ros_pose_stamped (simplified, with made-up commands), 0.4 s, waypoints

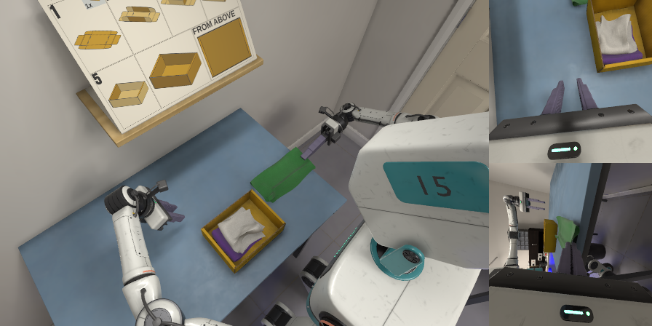R 439 -319 17, 8 95 -31, -3 -31 -95, 2. L 590 190 76, -5 -42 -91, -99 11 0, 33. Base. Camera 184 331 969, 36 -41 -84, -73 -68 2
right_pose: {position: {x: 0.4389, y: -0.3192, z: 0.0171}, orientation: {x: -0.810, y: 0.034, z: -0.024, w: 0.585}}
right_gripper: {position: 0.0023}
left_pose: {position: {x: 0.5897, y: 0.1902, z: 0.0763}, orientation: {x: 0.652, y: -0.727, z: 0.143, w: 0.163}}
left_gripper: {position: 0.0331}
base: {forward: 0.0000, left: 0.0000, turn_left: 0.000}

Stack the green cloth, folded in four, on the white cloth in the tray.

right_pose: {position: {x: 0.4397, y: -0.2462, z: 0.1586}, orientation: {x: -0.922, y: 0.041, z: -0.015, w: 0.386}}
right_gripper: {position: 0.0000}
